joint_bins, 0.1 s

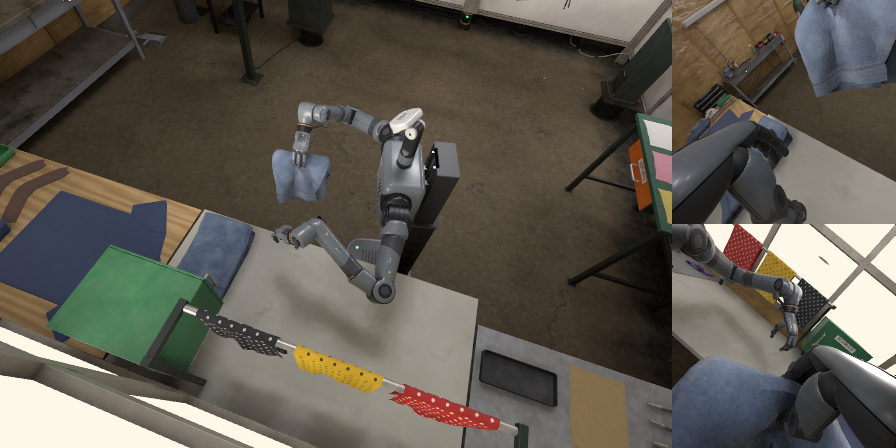R joints 49 55 -17 123 102 -79 -11, 476 -54 1144, 2 20 -98, 14 97 21, 18, tips 6 27 123, 25 60 124, 6 64 125, -14 67 121. L joints 5 73 9 130 83 -75 5, 494 292 1041, -1 -1 -100, -82 57 0, 62, tips 17 -7 123, 27 -86 124, 6 -86 124, -16 -86 121. Torso joints 643. Base. Camera 305 938 2290, 0 -52 -86, -100 -8 5

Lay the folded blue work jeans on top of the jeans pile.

128 128 128 128 128 128 128 7 128 128 128 128 128 128 128 128 128 128 128 128 128 128 128 128 128 128 128 164 128 128 128 128 128 128 128 128 128 128 128 128 128 128 128 117
